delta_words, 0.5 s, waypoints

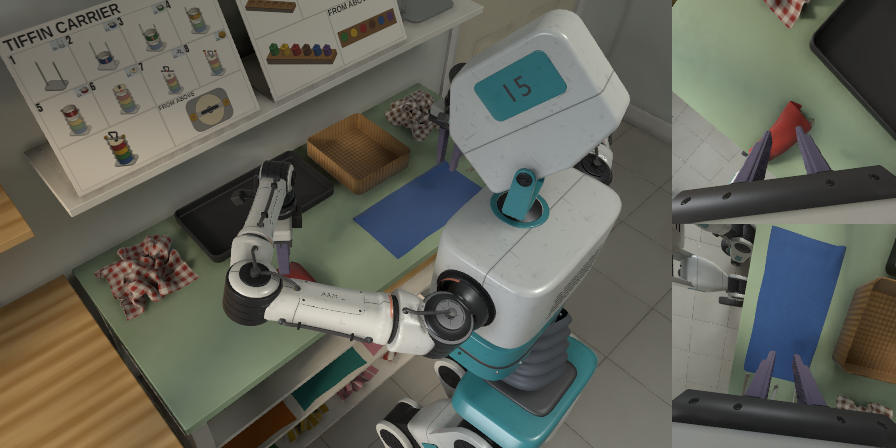R 303 1048 1182, 0 100 0, -72 0 69, 32. L -113 1048 845, 0 100 0, -5 0 100, 44. Base. Camera 1942, 0 74 67, 100 0 0

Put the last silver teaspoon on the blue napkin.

R left 1 tipaway 0 L left 1 near 2 tipaway 0 B500500453
